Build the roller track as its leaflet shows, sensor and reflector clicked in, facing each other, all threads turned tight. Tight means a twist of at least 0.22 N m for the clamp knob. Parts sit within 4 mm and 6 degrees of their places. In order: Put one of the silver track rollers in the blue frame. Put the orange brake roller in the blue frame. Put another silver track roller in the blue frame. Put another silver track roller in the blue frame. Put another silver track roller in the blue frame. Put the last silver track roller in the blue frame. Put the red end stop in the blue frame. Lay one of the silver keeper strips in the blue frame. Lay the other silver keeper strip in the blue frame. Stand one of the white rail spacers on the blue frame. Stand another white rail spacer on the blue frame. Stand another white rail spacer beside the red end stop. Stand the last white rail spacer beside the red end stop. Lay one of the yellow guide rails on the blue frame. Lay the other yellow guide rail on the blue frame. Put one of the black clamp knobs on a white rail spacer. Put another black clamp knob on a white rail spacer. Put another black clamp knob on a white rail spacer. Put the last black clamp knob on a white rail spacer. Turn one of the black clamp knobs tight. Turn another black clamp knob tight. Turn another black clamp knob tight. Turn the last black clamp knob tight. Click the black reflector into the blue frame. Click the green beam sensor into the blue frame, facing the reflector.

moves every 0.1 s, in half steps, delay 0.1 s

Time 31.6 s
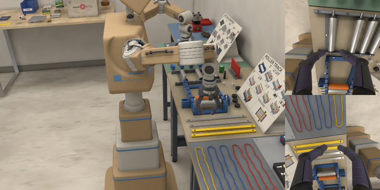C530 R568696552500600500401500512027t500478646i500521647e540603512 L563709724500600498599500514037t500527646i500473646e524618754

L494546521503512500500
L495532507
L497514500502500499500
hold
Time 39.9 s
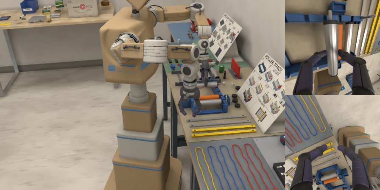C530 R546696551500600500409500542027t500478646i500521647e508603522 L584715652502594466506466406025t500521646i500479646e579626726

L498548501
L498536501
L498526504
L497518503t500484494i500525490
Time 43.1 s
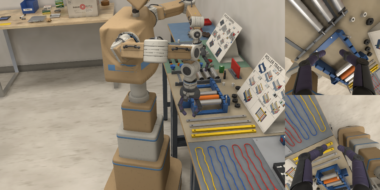C530 R547696551500600500409500542027t500478646i500521647e508603522 L587710700519597487584477450037t500527646i500473646e567621758

L502498601502440493500
L502502591502446493500
L501516568501460494500
L501532546501472494500
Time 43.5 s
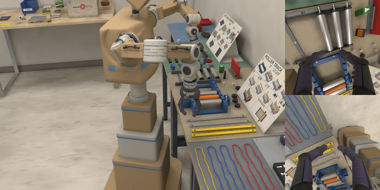C530 R547696551500600500409500542027t500478646i500521647e507603522 L588711723526597498596474493037t500527646i500473646e556622771

L499534524500486497500
L499528508502496499500
L498514501
hold
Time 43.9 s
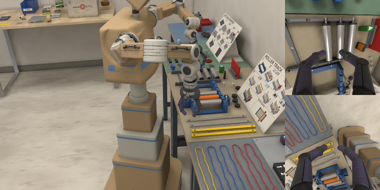C530 R547696551500600500409500542027t500478646i500521647e508603522 L588718730527596502596473506037t500527646i500473646e553626774

hold
hold
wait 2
L497498497
hold
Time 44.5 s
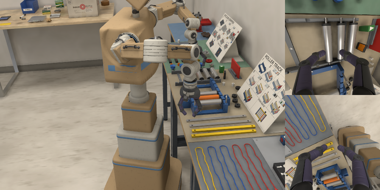C530 R547696551500600500409500542027t500478646i500521647e508603522 L588719730528596502596472505037t500527646i500473646e553626773

hold
L497496500
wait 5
L497510500
L497526500
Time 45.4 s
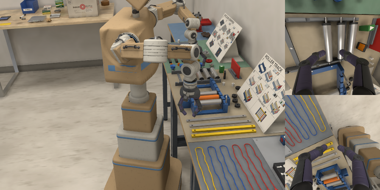C530 R547696551500600500409500542027t500478646i500521647e508603522 L588719729528596502596472505037t500527646i500473646e553626773

L497544500
L498556501
L498548501
L497534500t500496500i500505500
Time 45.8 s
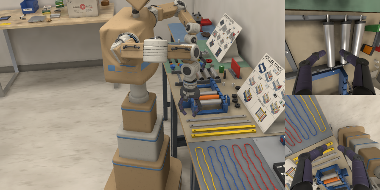C530 R547696551500600500409500542027t500478646i500521647e508603522 L588728729527596502596473505037t500527646i500473646e555631772

L497522500499498498500
L497514500t500496500
L497506500t500496500i500499500
L497500500t500497499i500505499
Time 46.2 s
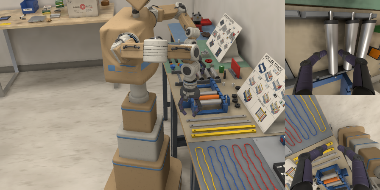C530 R547696551500600500409500542027t500478646i500521647e508603522 L588734729528596502596472506030t500524646i500477646e556634771

Lt500489496i500517494
Lt500482493i500528489
L497494500t500479491i500530486
L497478500t500478491
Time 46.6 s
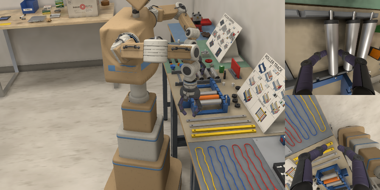C530 R547696551500600500409500542027t500478646i500521647e508603522 L588735729528596502596472506026t500522645i500479646e556634771

L499458498500502500500e499476506
L499426496500504500500i500530487e497462505
L497400487500508503500e498452507
L496396470501520504500
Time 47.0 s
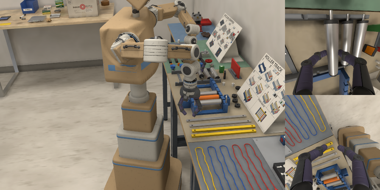C530 R547696551500600500409500542027t500478646i500521647e508603522 L588726729528596501596472505025t500521645i500479646e554629772

L496404454502532506500
L494430435502546506500
L493458421501556507500
L492480417501558507500
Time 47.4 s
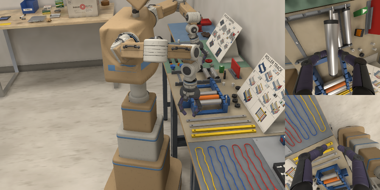C530 R547696551500600500409500542027t500478646i500521647e508603522 L587707719524597495595475482025t500521645i500479646e557620770

L492492417498558504500
L493494415496560501500
L492496417494560499500e532494451
L491496415494562499500
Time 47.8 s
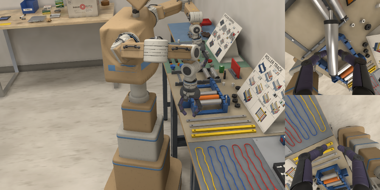C530 R547696551500600500409500542027t500478646i500521647e508603522 L586705701517598486579478442025t500521645i500479646e565619760

L492496417493560498500
L492496419491558495500
L492498419489558493500
L493508421489556493500
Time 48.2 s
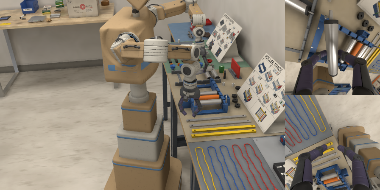C530 R547696551500600500409500542027t500478646i500521647e508603522 L585705682509596475544474414025t500521645i500479646e572619749

L493524431489550493500
L494546451491536495500
L496560473495520497500
L498552491497508497500e505530483
